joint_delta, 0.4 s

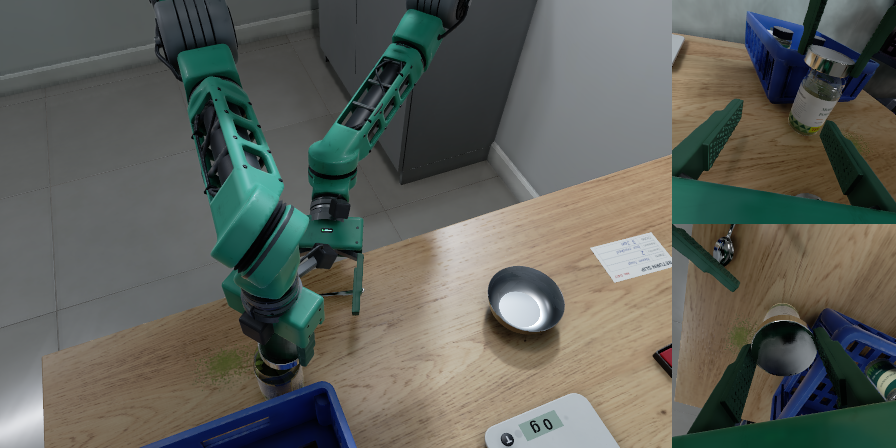R joints -7 9 66 22 139 120 -171, 566 -169 133, 0 0 -100, 68 73 0, 64. L joints -46 -33 68 40 83 33 89, 494 -104 84, 93 -26 -25, -27 -96 0, 90. Torso joints 329. Base. Camera 877 -154 781, -60 12 -79, 21 98 -1

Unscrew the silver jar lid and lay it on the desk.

R410459490556495507710487 L602310563636519469487500 B500500500
